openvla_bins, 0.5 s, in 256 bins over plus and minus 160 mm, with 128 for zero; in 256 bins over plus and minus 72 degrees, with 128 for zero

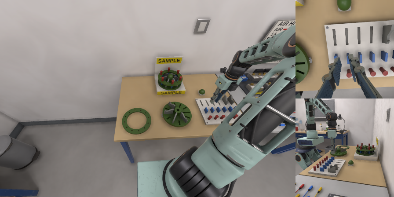R 423 9 716, -1 65 76, 97 -19 17, 22. Base. Camera 1462, 0 -65 -76

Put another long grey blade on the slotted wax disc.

212 101 155 129 139 141 40 128 128 128
